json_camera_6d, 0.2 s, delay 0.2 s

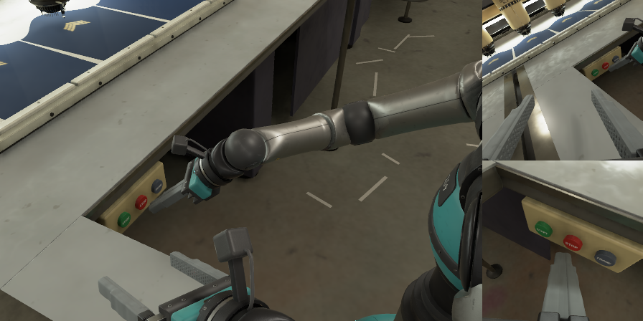R -164 88 829, -75 47 46, 7 -64 76, 0. L -110 130 491, -66 -14 74, 75 -17 64, 80. Camera 1341, 0 -77 -64
{"right": {"position": [-0.164, 0.088, 0.829], "rotation": [-0.656, -0.606, -0.449, 0.071, -0.642, 0.763], "gripper": 0.000}, "left": {"position": [-0.110, 0.130, 0.491], "rotation": [-0.034, -0.977, -0.212, 0.748, -0.166, 0.643], "gripper": 0.080}}

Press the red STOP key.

{"right": {"position": [-0.174, 0.084, 0.833], "rotation": [-0.656, -0.606, -0.450, 0.071, -0.643, 0.763], "gripper": 0.000}, "left": {"position": [-0.110, 0.130, 0.491], "rotation": [-0.034, -0.977, -0.212, 0.748, -0.166, 0.643], "gripper": 0.080}}
